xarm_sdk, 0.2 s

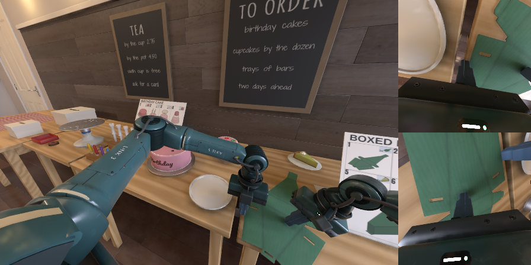R 491 -48 15, 8 43 -90, 13 89 43, 0. L 452 88 12, -1 2 -100, 15 -99 -2, 0. Base. Head 32 23. Camera 107 49 431, 78 49 -39, 53 -85 0
right.set_servo_cartesian([490.8, -48.0, 15.5, 154.4, 0.7, 171.1])
right.set_gripper_position(0)
left.set_servo_cartesian([451.8, 88.4, 12.3, -178.7, 0.4, 8.8])
left.set_gripper_position(0)
base.move(0.0, 0.0, 0.0)
head.move(31.8, 22.9)

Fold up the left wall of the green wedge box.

right.set_servo_cartesian([490.8, -47.9, 9.0, 154.6, 0.5, 171.2])
left.set_servo_cartesian([453.2, 86.5, 14.3, -181.8, 0.1, 8.3])
left.set_gripper_position(2)
base.move(0.0, -0.2, 0.0)
